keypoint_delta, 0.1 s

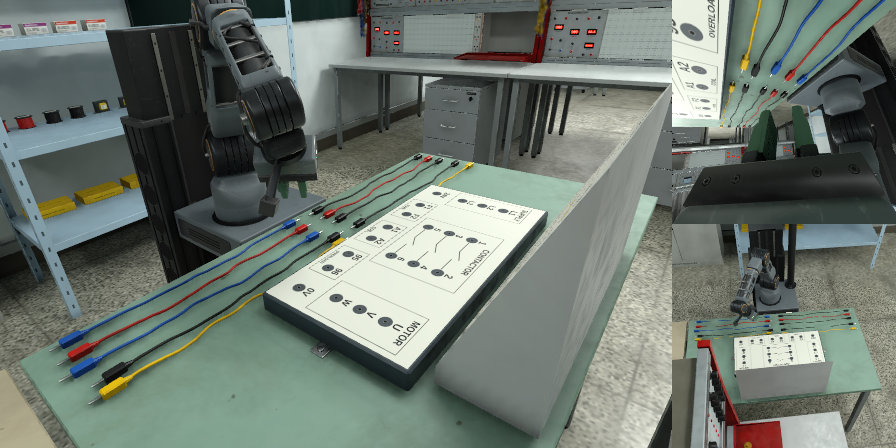R -88 278 688, 2 83 56, -100 0 3, 22. Base. Camera 431, -2 46 89, 100 5 0

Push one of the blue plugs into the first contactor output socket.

R483530501521487508522487520 B500500500
